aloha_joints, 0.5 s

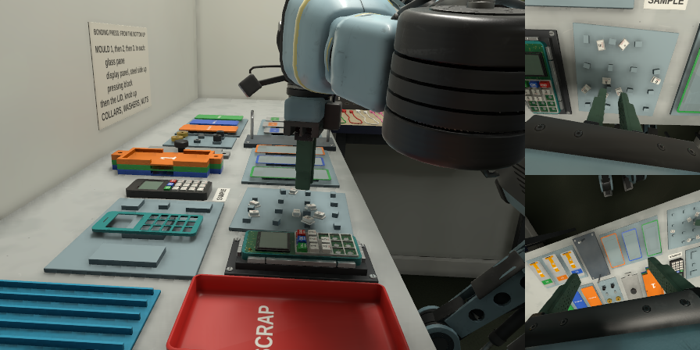R joints 157 34 -89 102 -54 104 -107, 409 -139 321, 0 0 -100, 0 100 0, 110. L joints 111 49 -78 124 89 -98 -112, 421 200 60, 0 0 -100, -11 -99 0, 21. Torso joints 376. Base. Camera 399 785 250, 14 -94 -31, -99 -15 2
[1.931, 0.854, -1.355, 2.158, 1.545, -1.715, -1.961, 0.19, 2.742, 0.592, -1.548, 1.780, -0.939, 1.820, -1.866, 1.00, 0.376, 0.000, 0.000, 0.000]

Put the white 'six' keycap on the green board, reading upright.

[1.924, 0.603, -1.418, 2.020, 1.479, -1.683, -1.971, 0.19, 2.743, 0.592, -1.548, 1.780, -0.938, 1.820, -1.865, 1.00, 0.375, 0.000, 0.000, 0.000]
